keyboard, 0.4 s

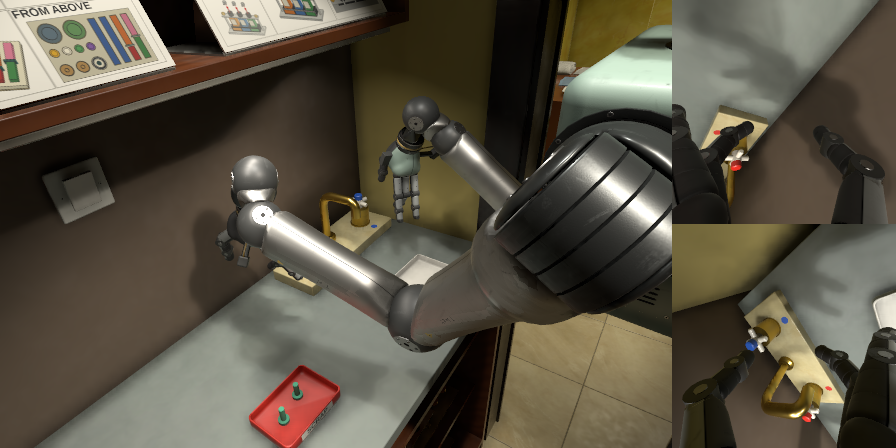R 89 493 970, -27 90 35, 33 43 -84, 70, tips 0 -44 145, 23 99 132, 0 44 147, -23 100 132. L -222 494 712, -27 90 33, -95 -30 7, 69, tips 0 44 145, 23 -103 129, 0 -43 147, -23 -103 129. Base. Camera 664, -5 51 86, 100 9 0

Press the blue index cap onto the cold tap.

R> f1 w1
